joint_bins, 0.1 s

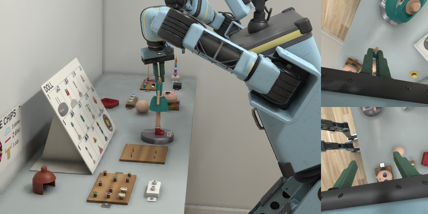R joints 132 70 -78 112 -57 94 139, 414 -290 272, 1 42 -91, 100 0 1, 80. L joints 142 1 -103 83 -55 74 6, 441 -97 198, -10 -17 -98, 93 34 -15, 9. Torso joints 410. Base. Camera 275 1758 657, 8 -95 -29, -99 -10 4

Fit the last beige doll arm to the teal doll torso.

128 128 128 128 128 128 128 186 130 131 128 136 121 132 113 0 128 128 128 128
